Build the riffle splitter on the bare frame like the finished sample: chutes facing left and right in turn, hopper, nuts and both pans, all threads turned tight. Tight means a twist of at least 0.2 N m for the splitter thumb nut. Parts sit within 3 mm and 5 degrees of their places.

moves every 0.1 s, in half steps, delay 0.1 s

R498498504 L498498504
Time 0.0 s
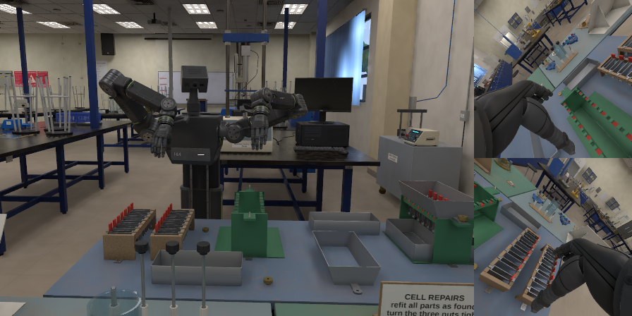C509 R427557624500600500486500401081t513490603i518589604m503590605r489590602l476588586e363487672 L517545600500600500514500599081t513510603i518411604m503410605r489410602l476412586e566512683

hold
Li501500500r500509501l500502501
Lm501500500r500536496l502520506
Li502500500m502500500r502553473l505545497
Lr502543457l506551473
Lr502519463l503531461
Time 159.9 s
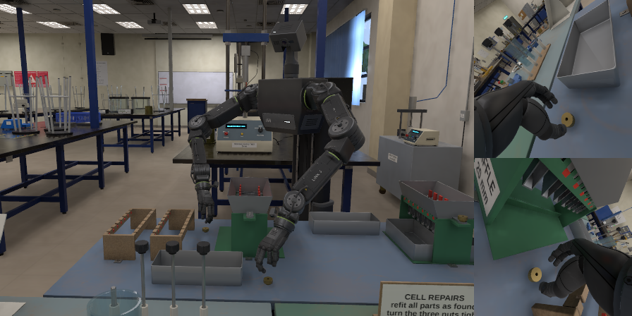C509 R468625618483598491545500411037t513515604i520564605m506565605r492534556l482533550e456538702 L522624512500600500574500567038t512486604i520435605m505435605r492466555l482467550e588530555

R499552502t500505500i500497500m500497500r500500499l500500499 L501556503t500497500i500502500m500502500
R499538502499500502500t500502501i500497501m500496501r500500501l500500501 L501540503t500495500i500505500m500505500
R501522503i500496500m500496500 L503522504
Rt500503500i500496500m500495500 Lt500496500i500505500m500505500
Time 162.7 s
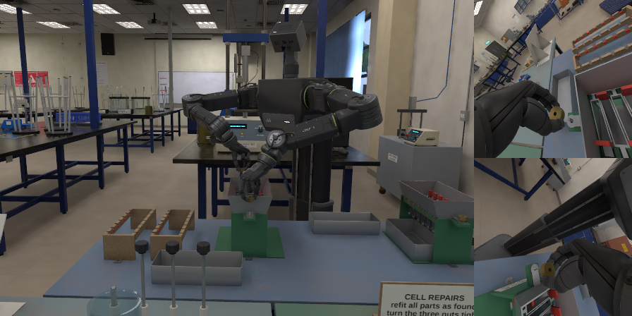C509 R507576640513597482577502564018t513524604i520556605m506553605r491536547l482535543e448511693 L509582548501600499589500545019t513477604i520446605m505446605r492465548l482466543e601511551

R531560510e520510447
R511544508
hold
R500508504500500500500 L500498504
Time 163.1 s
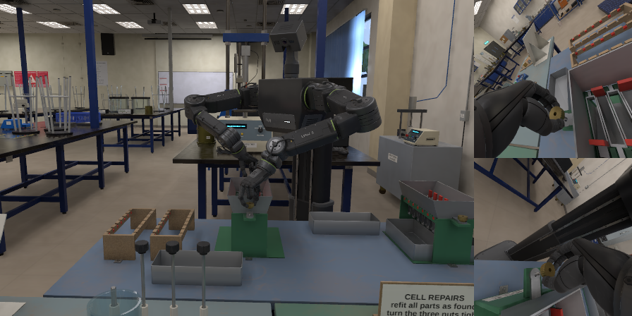C509 R512586641515598486568500573018t513524604i520556605m506553605r491536547l482535543e451513682 L509586548500600500589500545019t513477604i520446605m505446605r492465548l482466543e600513551

hold
hold
hold
R504506500 L502508501
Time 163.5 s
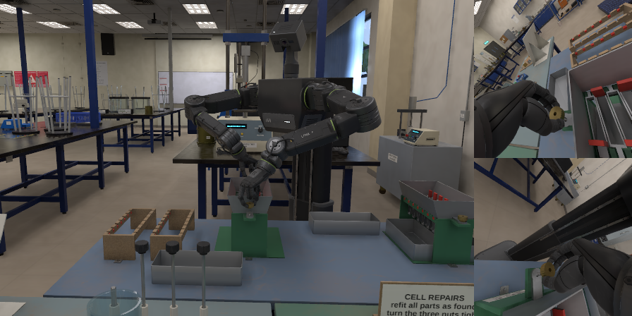C509 R512586641515598486568500573018t513524604i520556605m506553605r491536547l482535543e452513681 L509586548500600500589500545019t513477604i520446605m505446605r492465548l482466543e600513551

R506514497 L500516500t500483494r500499499l500499499
R506520497 L500522500
R503520499 L499520502
hold
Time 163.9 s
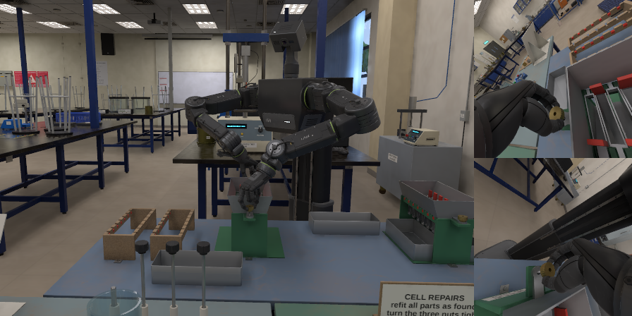C509 R513589640515598486568500573018t513524604i520556605m506553605r491536547l482535543e452515680 L509589548500600500589500545019t512477604i520446605m505446605r492464547l482465543e599514551

L501504503
hold
R501500503
hold
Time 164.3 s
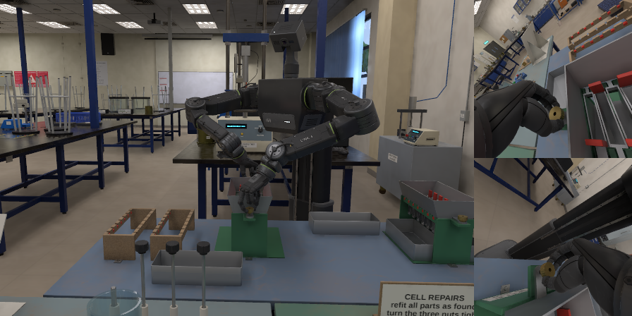C509 R513590640515598486568500573018t513524604i520556605m506553605r491536547l482535543e453516680 L509590548500600500589500545019t512477604i520446605m505446605r492464547l482465542e599514551

hold
R501504503 L501502503
R501506503500502500500 L501506503
R501506503500512500500 L501506503500510500500
